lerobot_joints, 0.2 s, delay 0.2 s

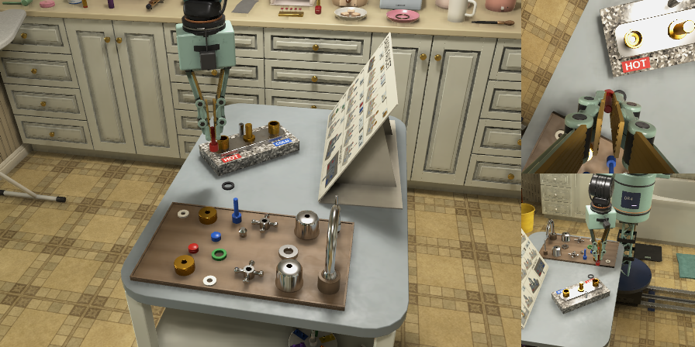R joints 6 52 88 0 41 -28, 892 -87 150, -2 0 -100, 38 -92 -1, 8. Torso joints 290. Base. Camera -140 -466 765, 80 21 -56, 23 -97 -3
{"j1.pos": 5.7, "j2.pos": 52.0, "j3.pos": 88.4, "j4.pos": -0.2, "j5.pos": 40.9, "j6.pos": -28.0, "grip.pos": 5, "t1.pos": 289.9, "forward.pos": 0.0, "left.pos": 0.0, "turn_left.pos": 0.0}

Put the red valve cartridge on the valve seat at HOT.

{"j1.pos": 4.8, "j2.pos": 57.7, "j3.pos": 74.2, "j4.pos": 0.2, "j5.pos": 48.3, "j6.pos": -28.8, "grip.pos": 0, "t1.pos": 289.9, "forward.pos": 0.1, "left.pos": 0.0, "turn_left.pos": 0.0}
